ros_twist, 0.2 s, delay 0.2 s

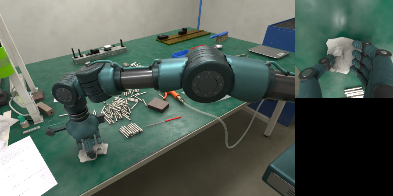R 536 617 19, -1 1 -100, 99 -16 -1, 38, tips 0 -30 144, 35 25 146, 12 26 146, -12 26 146, -35 21 146. Camera 55 648 513, 72 -41 -56, -53 -85 -5

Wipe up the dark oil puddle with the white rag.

twist: {linear: {x: -0.040, y: -0.034, z: 0.002}, angular: {x: 0.00, y: 0.00, z: 0.00}}
gripper: {position: 0.039}
thumb: {thumb_x: 0.000, thumb_y: -0.007, thumb_z: 0.000}
index: {index_x: 0.000, index_y: 0.000, index_z: 0.000}
middle: {middle_x: 0.000, middle_y: 0.000, middle_z: 0.000}
ring: {ring_x: 0.000, ring_y: 0.000, ring_z: 0.000}
little: {little_x: 0.000, little_y: 0.000, little_z: 0.000}
